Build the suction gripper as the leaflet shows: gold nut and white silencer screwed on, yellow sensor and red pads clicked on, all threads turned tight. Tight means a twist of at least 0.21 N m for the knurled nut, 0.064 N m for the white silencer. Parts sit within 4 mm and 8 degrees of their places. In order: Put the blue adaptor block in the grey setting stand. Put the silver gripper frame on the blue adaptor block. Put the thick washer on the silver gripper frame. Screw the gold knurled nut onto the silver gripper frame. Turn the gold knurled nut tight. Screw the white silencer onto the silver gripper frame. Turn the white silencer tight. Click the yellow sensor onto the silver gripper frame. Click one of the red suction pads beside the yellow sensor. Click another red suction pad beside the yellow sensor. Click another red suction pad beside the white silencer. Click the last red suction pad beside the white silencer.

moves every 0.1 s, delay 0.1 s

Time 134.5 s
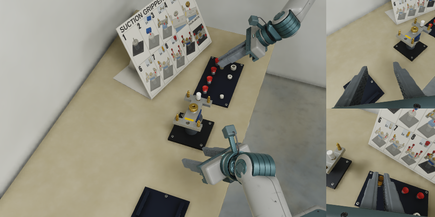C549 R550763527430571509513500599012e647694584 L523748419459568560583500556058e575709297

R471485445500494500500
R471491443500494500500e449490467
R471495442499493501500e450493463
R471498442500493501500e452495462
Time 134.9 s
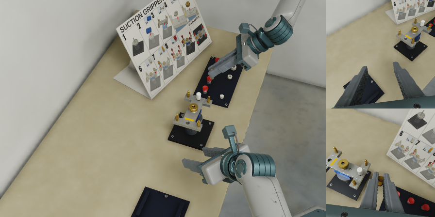C549 R539758507430571504505500600012e629689572 L523748419459568560583500556058e575709297

R471498442500494501500e454498461
R471498442500494501500e456500459
R471499444499494501500e459502458
R475504451499494501500e465505462
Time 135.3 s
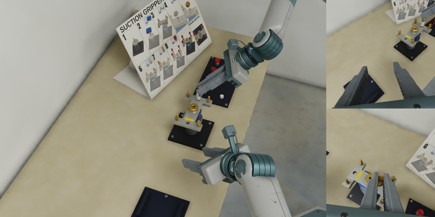C549 R528758486430571499498500600012e613688558 L523748418459568561583500556058e576709297

R480510460
R488517474500497501500
R493521485
R498520494
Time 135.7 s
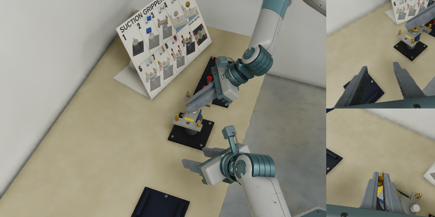C549 R521762472430571495493500600012e604693549 L523748418459568561583500556058e575709297

R500515499
R502508500
hold
hold
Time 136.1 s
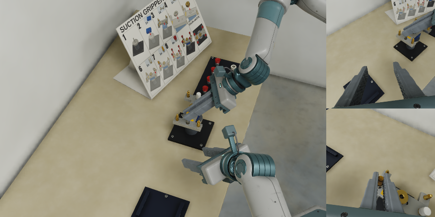C549 R520767471429571495492500600012e603696549 L523748419459568561583500556058e575709297

hold
R501499501
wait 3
R502499502
hold
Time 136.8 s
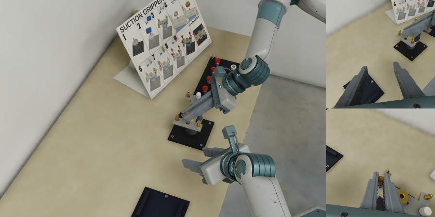C549 R520768471429571495492500600012e603696549 L523748418459568561583500556058e576709297

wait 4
R501499501
R501501501
R501503501
R502504501
